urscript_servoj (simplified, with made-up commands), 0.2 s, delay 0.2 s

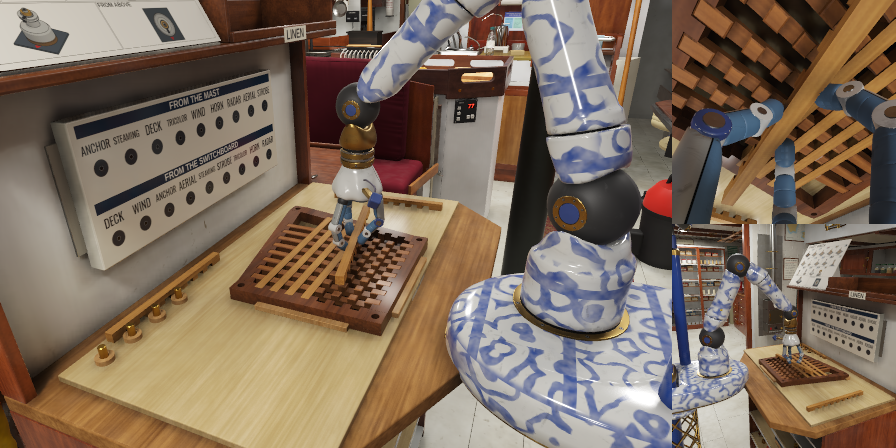R joints 34 17 27 122 -14 42 -8, 432 -71 77, 3 -3 -100, 98 18 2, 35, tips 0 -9 146, 30 17 146, -29 18 146. Torso joints 548. Base. Camera 143 677 487, 37 -83 -43, -92 -39 -2
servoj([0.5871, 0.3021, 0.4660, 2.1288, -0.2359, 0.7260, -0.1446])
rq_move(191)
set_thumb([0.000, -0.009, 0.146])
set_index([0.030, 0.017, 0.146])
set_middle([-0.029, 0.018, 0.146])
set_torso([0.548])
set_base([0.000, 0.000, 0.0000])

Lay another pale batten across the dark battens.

servoj([0.4888, 0.3068, 0.4313, 2.1683, -0.2397, 0.6799, 0.1141])
rq_move(218)
set_thumb([0.000, 0.000, 0.141])
set_index([0.027, 0.011, 0.144])
set_middle([-0.026, 0.011, 0.145])
